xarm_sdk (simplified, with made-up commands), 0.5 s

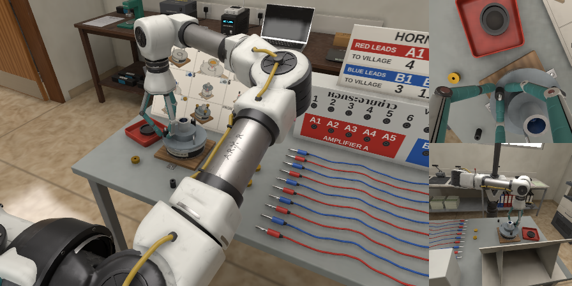R 603 25 894, 0 0 -100, 39 -92 0, 19, tips 0 -16 199, 13 7 199, -14 8 199. Base. Camera 0 -333 1385, 75 25 -61, 32 -95 0
arm.set_servo_cartesian([602.8, 24.9, 893.7, -179.9, 0.0, 22.9])
arm.set_gripper_position(91)
arm.move_thumb(0.0, -16.4, 199.1)
arm.move_index(13.2, 7.2, 199.2)
arm.move_middle(-14.0, 7.6, 199.3)
base.move(0.0, 0.0, 0.0)

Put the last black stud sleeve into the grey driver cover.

arm.set_servo_cartesian([602.4, 25.3, 907.8, -179.9, 0.0, 22.9])
arm.set_gripper_position(126)
arm.move_thumb(0.0, -19.2, 199.1)
arm.move_index(16.2, 9.1, 199.2)
arm.move_middle(-16.5, 8.9, 199.3)
base.move(0.0, -0.1, 0.0)
